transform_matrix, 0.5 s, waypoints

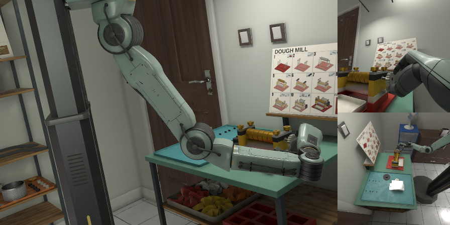R 636 31 865, 11 90 -42, 66 25 71, 22, tips 19 27 148, 20 83 150, 8 54 76, -14 52 67. Base. Camera -1 -1158 1300, 16 97 -20, 97 -19 -16
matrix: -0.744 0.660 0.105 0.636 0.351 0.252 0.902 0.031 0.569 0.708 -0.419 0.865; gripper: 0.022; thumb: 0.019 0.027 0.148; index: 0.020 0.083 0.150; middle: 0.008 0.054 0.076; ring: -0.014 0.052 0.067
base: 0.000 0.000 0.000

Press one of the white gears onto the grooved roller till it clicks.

matrix: -0.744 0.660 0.106 0.631 0.352 0.252 0.902 0.045 0.568 0.708 -0.419 0.865; gripper: 0.007; thumb: 0.020 0.035 0.147; index: 0.021 0.076 0.149; middle: 0.008 0.053 0.076
